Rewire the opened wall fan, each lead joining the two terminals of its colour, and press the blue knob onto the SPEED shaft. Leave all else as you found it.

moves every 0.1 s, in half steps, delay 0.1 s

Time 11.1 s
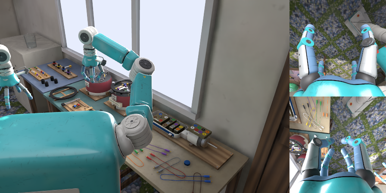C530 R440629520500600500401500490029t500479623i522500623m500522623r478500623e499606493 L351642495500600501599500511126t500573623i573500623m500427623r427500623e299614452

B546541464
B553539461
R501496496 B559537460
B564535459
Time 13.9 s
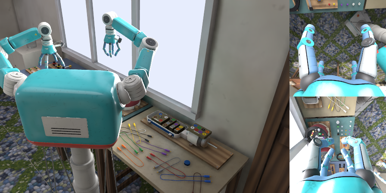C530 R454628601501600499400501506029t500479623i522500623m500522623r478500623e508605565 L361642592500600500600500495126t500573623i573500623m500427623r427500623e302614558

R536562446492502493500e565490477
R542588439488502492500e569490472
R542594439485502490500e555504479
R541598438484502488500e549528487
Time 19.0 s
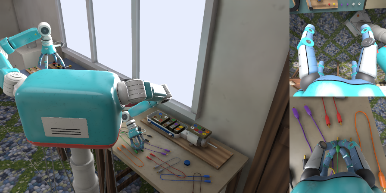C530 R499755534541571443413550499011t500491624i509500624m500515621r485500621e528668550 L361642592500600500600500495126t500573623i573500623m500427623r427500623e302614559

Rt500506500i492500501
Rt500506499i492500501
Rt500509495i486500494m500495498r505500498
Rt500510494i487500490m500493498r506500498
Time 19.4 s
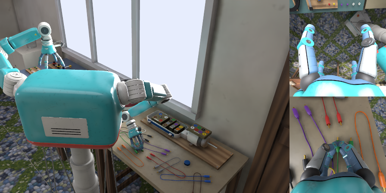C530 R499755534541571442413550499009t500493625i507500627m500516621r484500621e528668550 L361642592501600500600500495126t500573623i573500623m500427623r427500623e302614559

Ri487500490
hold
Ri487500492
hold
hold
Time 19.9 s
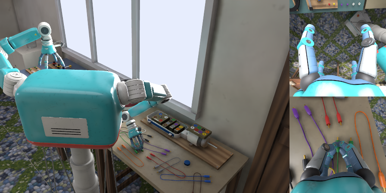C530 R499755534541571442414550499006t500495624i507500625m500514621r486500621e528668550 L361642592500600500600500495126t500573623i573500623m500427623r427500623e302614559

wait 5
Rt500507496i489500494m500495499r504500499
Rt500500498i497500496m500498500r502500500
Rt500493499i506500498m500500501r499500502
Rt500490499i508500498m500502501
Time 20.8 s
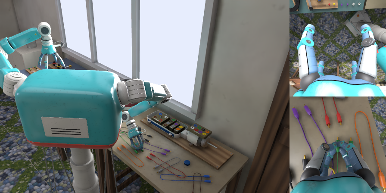C530 R499755534541571442413550499008t500493623i508500624m500514622r486500621e528668550 L361642592500600500600500495126t500573623i573500623m500427623r427500623e302614559

Rt500492500m500502502r498500502
hold
Rm500502502r497500502
Rm500503502
R505504494r497500502
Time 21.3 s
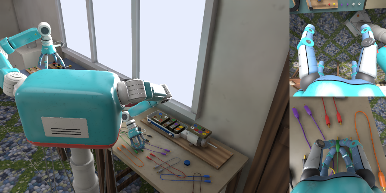C530 R499755534541571443413550499016t500485623i515500623m500514622r486500622e528668550 L361642592500600500600500495126t500573623i573500623m500427623r427500623e302614559

R506504490r496500502
R508506488t500505500i496500500m500502501r497500501
Rr498500501
Rt500505500i496500500
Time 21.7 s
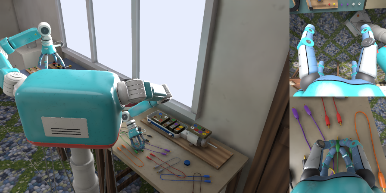C530 R499755534541571443413550500013t500488623i513500623m500514622r486500622e529668550 L361642592501600500600499495126t500573623i573500623m500427623r427500623e302614559

Rt500505500i495500500
Rt500505500i495500500
Rt500505500i495500500
Rt500505500i495500500
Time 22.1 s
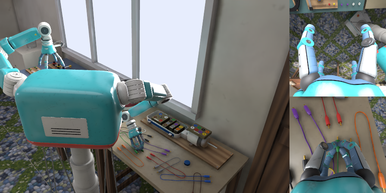C530 R499755533541571443413550500008t500493624i509500624m500514622r486500622e529668550 L361642592501600500600499495126t500573623i573500623m500427623r427500623e302614559

Ri494500500
Rt500501499i492500501
Ri491500500
Rt500510495i485500493m500493497r507500497
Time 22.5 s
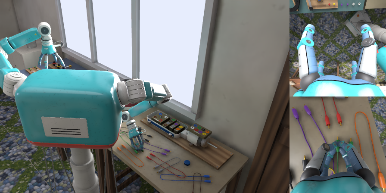C530 R499755533541571443413550500008t500493624i507500627m500514622r486500622e529668550 L361642592501600500600499495126t500573623i573500623m500427623r427500623e302614559

Ri488500491
Rr507500497
Ri488500491
hold
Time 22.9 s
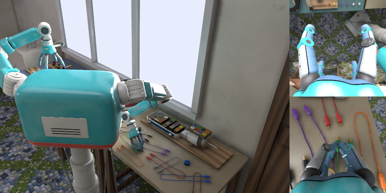C530 R499755533541571443413550499005t500495624i507500625m500514622r486500622e529668550 L361642592501600500600500495126t500573623i573500623m500427623r427500623e302614559

hold
hold
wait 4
Rt500506496i490500494m500494498r505500498
Rt500500498i497500496m500497499r502500500
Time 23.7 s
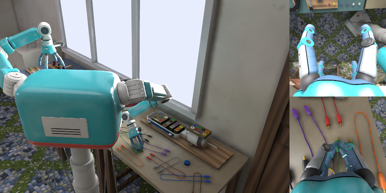C530 R499755533541571443413550499005t500495624i507500625m500514622r486500622e529668550 L361642592501600500600500495126t500573623i573500623m500427623r427500623e302614559

Rt500492499i505500498m500501501r499500501
Rt500490499i508500498m500502501r498500501
R505504494
Ri506500501m500503502r497500502
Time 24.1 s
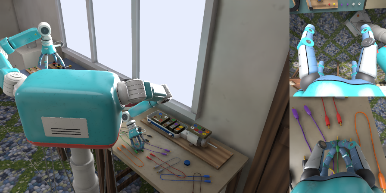C530 R499755533541571443413550499014t500486623i513500622m500514622r486500622e529668550 L361642592501600500600500495126t500573623i573500623m500427623r427500623e302614559

Ri503500501
Rm500503502
R507504492m500504502r496500503
R508506488
R508506488t500504500i495500500m500502501r497500501
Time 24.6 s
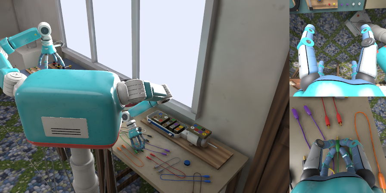C530 R499755533541571443413550500016t500484623i515500623m500514622r486500622e529668550 L361642592501600500600500495126t500573623i573500623m500427623r427500623e302614559

R508506488
Ri495500500
Rt500504501i494500500r498500501
Rt500504501i494500500
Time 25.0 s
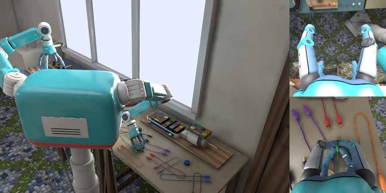C530 R500755533541571443413550500012t500488623i511500623m500514622r486500622e529668550 L361642592501600500600500495126t500573623i573500623m500427623r427500623e302614559

Rt500504500i494500499r497500501
Rt500506500i493500500
Rt500506500i493500502
Rt500506499i495500501
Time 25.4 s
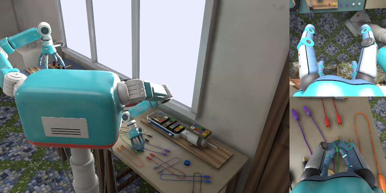C530 R500755533541571443413550500008t500492624i507500625m500514622r485500622e529668550 L361642592501600500600500495126t500573623i573500623m500427623r427500623e302614559

Rt500509495i486500493m500492497r506500498
Ri483500492r507500498
Rt500509495
hold
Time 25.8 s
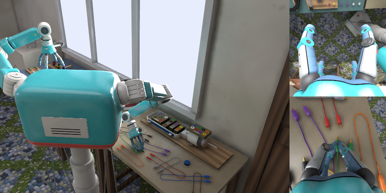C530 R500755532541571442413550500005t500494624i506500628m500513622r485500622e529668550 L361642592501600500600499495126t500573623i573500623m500427623r427500623e302614559

Rr507500497
Rm500493497
hold
hold
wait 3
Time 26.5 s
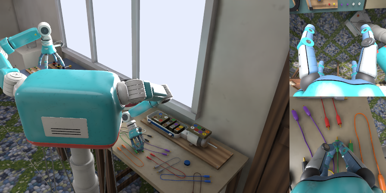C530 R500755532541571442413550500005t500494624i506500628m500513622r486500622e529668550 L361642592501600500600499495126t500573623i573500623m500427623r427500623e302614559

hold
hold
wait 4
Rt500506496i487500493m500494497r506500497
Rt500497498i498500496m500500499r501500499
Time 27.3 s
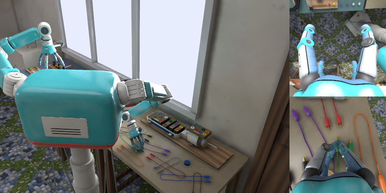C530 R500755532541571442413550500005t500494624i506500628m500513622r486500622e529668550 L361642592501600500600499495126t500573623i573500623m500427623r427500623e302614559

Rt500488499i512500497m500506501r495500501
Rt500485499i518500497m500509501r493500501
Rt500488500i516500495m500509501r491500502
Ri510500498m500510502r490500503
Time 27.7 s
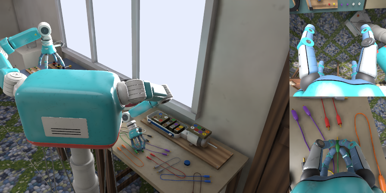C530 R500756532541571443413550499021t500481623i519500624m500515621r485500620e529668550 L361642592501600500600500495126t500573623i573500623m500427623r427500623e302614559

Ri503500499m500511503r489500503
Rm500512504r488500504
Rm500513504r487500504
Rm500514505r485500505
Rm500515505r484500505
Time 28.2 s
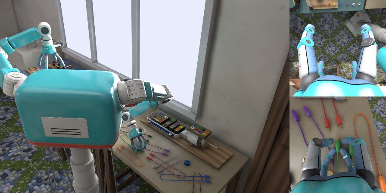C530 R500755532541571443413550499024t500479623i522500623m500516620r484500620e529668550 L361642592501600500600500495126t500573623i573500623m500427623r427500623e302614559

Rm500516505r483500505
Rm500517505r482500505
R504500498m500518506r481500506
R504492498m500519506r480500506
R503478500m500518505r481500505
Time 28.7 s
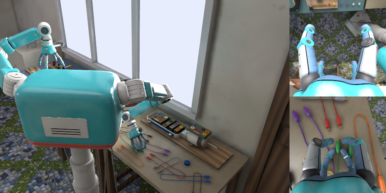C530 R500754532541571442413550499030t500479623i522500623m500522623r478500623e530667550 L361642592500600500600500495126t500573623i573500623m500427623r427500623e302614559

R497462503
R495462506m500506501
R495480506m500492498r508500498
R496496505m500488497r513500497
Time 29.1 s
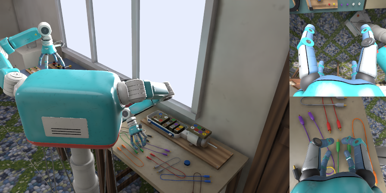C530 R500749533541571442413550500041t500479623i522500623m500533626r465500626e531664551 L361642592500600500600500495126t500573623i573500623m500427623r427500623e302614559

Rm500489497r513500497
Rm500493498
hold
hold
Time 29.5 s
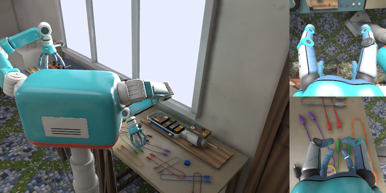C530 R499749533541571442413550499030t500479623i522500623m500522623r477500623e531664551 L361642592500600500600500495126t500573623i573500623m500427623r427500623e302614559

hold
R501506496500506500500
R504516493500512500500
R506526490500516500500
R505532488500518500500
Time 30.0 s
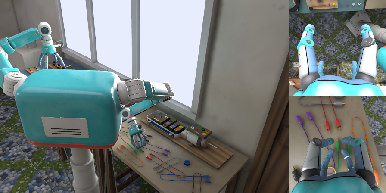C530 R500751533538570440414550504030t500479623i522500623m500522623r478500623e532666549 L361642592500600500600500495126t500573623i573500623m500427623r427500623e302614559

R502526491502512501500
R501518496
Rt500504500i496500500m500498501r502500501
R501512496500500500500m500499502
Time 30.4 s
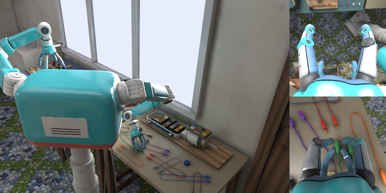C530 R500755532533571438414550511024t500479623i522500623m500517621r484500621e532668548 L361642592501600500600499495126t500573623i573500623m500427623r427500623e302614559

Rt500504500i496500500m500505502r495500502
Rt500504500i496500500
R502508494t500504500i496500500
Rt500504500i496500500
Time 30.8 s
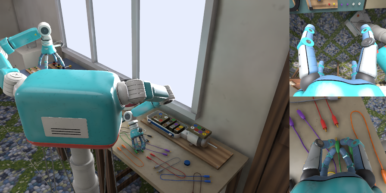C530 R500756532533571438414550511017t500485623i516500623m500515620r485500620e532668548 L361642592501600500600500495126t500573623i573500623m500427623r427500623e302614559

Rt500504500i496500500
Rt500504500i496500500
Rt500504500i495500500
Rt500504500i495500500
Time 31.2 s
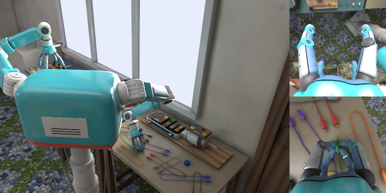C530 R500756532533571438414550511012t500489623i512500623m500515620r485500620e532668548 L361642592501600500600500495126t500573623i573500623m500427623r427500623e302614559

Rt500504500i495500500
Rt500504500i495500500
Rt500502500i495500500
Rt500499500i494500500
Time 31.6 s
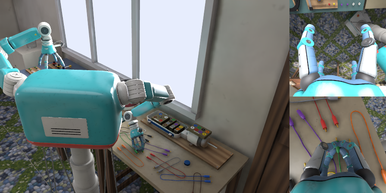C530 R500756532533571438414550511009t500492624i508500624m500515620r485500620e532668548 L361642592501600500600500495126t500573623i573500623m500427623r427500623e302614559

Ri492500502
Rt500502499i492500500m500504502r496500502
Rt500516491i478500483m500487494r513500494
Rt500526481i464500462m500473481r527500481
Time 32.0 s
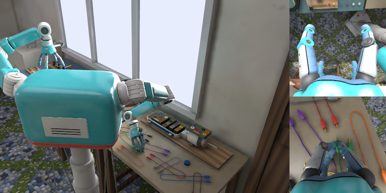C530 R500755532533571438414550511008t500493623i506500628m500515620r485500621e532668548 L361642592501600500600499495126t500573623i573500623m500427623r427500623e302614559

Rt500520486i469500469m500478486r523500486
Rt500515490i475500478m500484491r517500491
Rt500515490i475500479m500483490r518500490
Rt500516490i474500479m500482490r519500489
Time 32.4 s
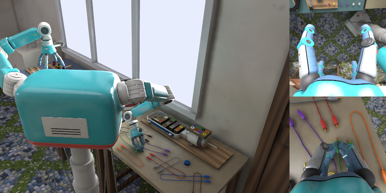C530 R500756532534571438414550511004t500495622i505500624m500513620r487500620e532668548 L361642592501600500600500495126t500573623i573500623m500427623r427500623e302614559

Rt500517489i472500477m500481488r520500488
R501498496t500517488i471500476m500480487r521500487
R501482496t500518488i470500475m500479487r522500486
R496450499t500518487i470500474m500478485r523500485
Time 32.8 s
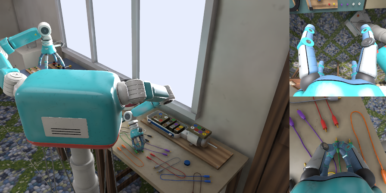C530 R500754532533571438414550511003t500497621i505500624m500513620r487500621e533668548 L361642592500600500600500495126t500573623i573500623m500427623r427500623e302614559

R483414507500502500500t500518487i469500472m500477484r524500483
R467394517506510500500t500519486i468500471m500476483r525500482e516438519
R452392528511524499500i467500470m500475482e513436519
R440398535516534500500t500520485i466500469m500474481r527500481e510442516
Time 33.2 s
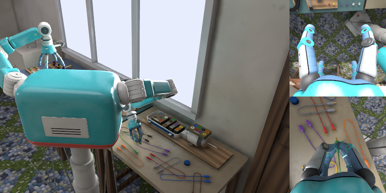C530 R493735535528574439415549520002t500497621i505500624m500513620r487500621e536656551 L361642592500600500600500495126t500573623i573500623m500427623r427500623e302614559

R429404539517542502500t500521484i466500467m500473480r527500479e505448515
R422408541517546502500t500521483i465500466m500472479r528500478
R424412542514550502500t500522483i464500465m500471478r529500477
R424414542513554503500t500520484i466500467m500473480r527500479
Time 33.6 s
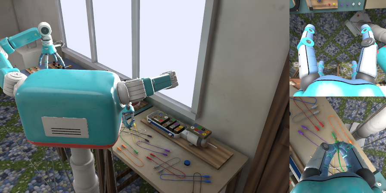C530 R477715545508581442427544553002t500497621i505500624m500513620r487500621e537645554 L361642592500600500600500495126t500573623i573500623m500427623r427500623e302614559

R424414542511558502500t500522483i464500465m500472478r529500477
R426410539510560504500t500520484i466500467m500473480r527500479
R432402536506562505500
R444396531503562508500
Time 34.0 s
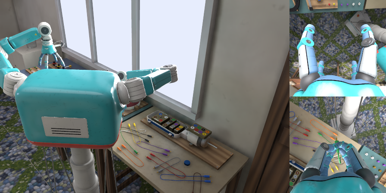C530 R461696554482585451456537582002t500497621i505500624m500513620r487500621e537636555 L361642592500600500600500495126t500573623i573500623m500427623r427500623e302614559

R452390528501562508500i466500468e516442490
R462384520498560509500
R468380515495558512500t500522483i464500465m500472478r529500478
R475378510492556512500t500524480i462500459m500468473r532500473
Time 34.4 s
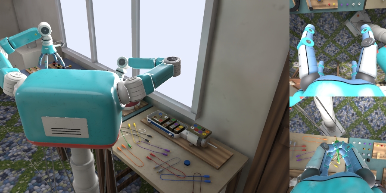C530 R451672559457583465493536593002t500497621i505500624m500513620r487500621e541624552 L361642592500600500600500495126t500573623i573500623m500427623r427500623e302614559

R479376509490554512500t500526476i460500453m500466468r535500468
R482378508488548514500t500527474i459500450m500464466r536500465e518444470
R479378509488542514500e512444474
R481386507488536514500
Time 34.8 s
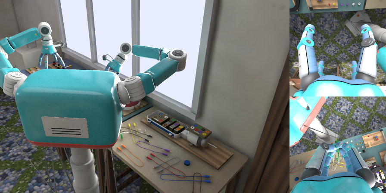C530 R446646562438576478523544587002t500497620i505500624m500513620r487500621e545612546 L361642592500600500600500495126t500573623i573500623m500427623r427500623e302614559

R483404507491528511500
R489426506493518508500
R492450503497510503500
R494474500
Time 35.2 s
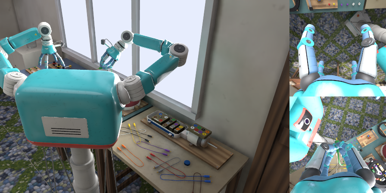C530 R444630564432571484533550580002t500497620i505500624m500513620r487500621e545606544 L361642592500600500600500495126t500573623i573500623m500427623r427500623e302614559

R498488499502500501500t500526477i461500455m500466470r534500469
Rt500521483i465500465m500472478r529500477
Rt500520485i466500468m500473480r527500480
hold
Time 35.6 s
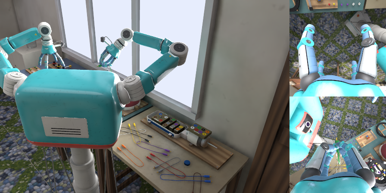C530 R444628564431571484533550580002t500497621i505500624m500513620r487500621e545605544 L361642592500600500600500495126t500573623i573500623m500427623r427500623e302614559

hold
hold
R500500497
hold
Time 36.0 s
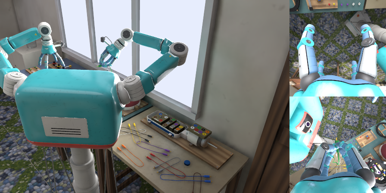C530 R443628564431571484533550580002t500497621i505500624m500513620r487500621e545605544 L361642592500600500600500495126t500573623i573500623m500427623r427500623e302614559

hold
hold
hold
hold
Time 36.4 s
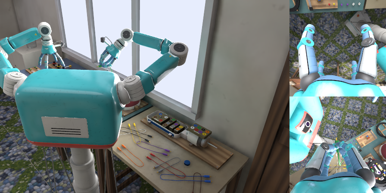C530 R443629564431571484533550580002t500497621i505500624m500513620r487500621e545605544 L361642592500600500600500495126t500573623i573500623m500427623r427500623e302614559

hold
hold
hold
hold
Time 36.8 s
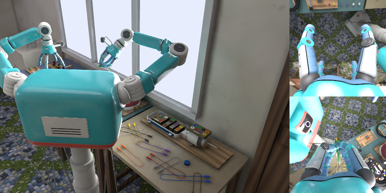C530 R443629564431571484533550580002t500497621i505500624m500513620r487500621e545605544 L361642592500600500600500495126t500573623i573500623m500427623r427500623e302614559

hold
hold
hold
hold
